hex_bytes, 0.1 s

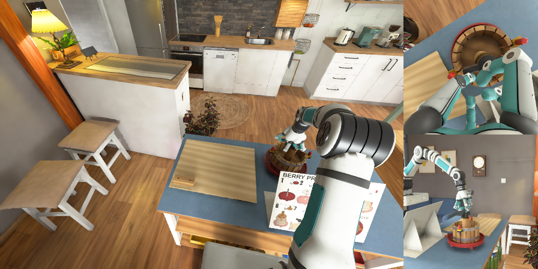R 487 666 625, 12 97 23, -2 23 -97, 22, tips 0 3 144, 25 -9 108, 16 22 108, -15 21 109, -26 -9 108. Base. Camera 877, 0 69 73, 100 0 0

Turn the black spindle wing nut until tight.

88D75483C800800800DCE800800800800800800800800800800800800800800800800800800
